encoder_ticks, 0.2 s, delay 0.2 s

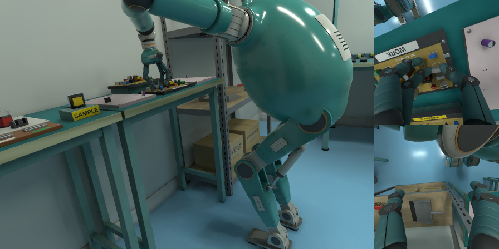R joints 73 128 3 132 -26 106 146, 221 -284 1037, -18 -1 -98, 0 100 -1, 126, tips 0 -75 146, 12 74 147, -12 74 147. L joints 137 105 -106 129 -76 77 119, 401 314 840, -1 -6 -100, 33 94 -6, 23, tips 0 15 146, 12 -36 147, -12 -15 150. Torso joints 330. Base. Camera -328 1003 949, 62 -73 -29, -78 -62 -12
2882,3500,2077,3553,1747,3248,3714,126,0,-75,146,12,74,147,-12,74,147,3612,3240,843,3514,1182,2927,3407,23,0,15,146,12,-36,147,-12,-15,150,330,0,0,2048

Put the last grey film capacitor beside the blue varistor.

2882,3499,2077,3553,1747,3249,3714,126,0,-75,146,12,74,147,-12,74,147,3603,3236,840,3515,1174,2916,3408,8,0,12,146,12,-35,146,-11,-10,149,330,0,0,2048
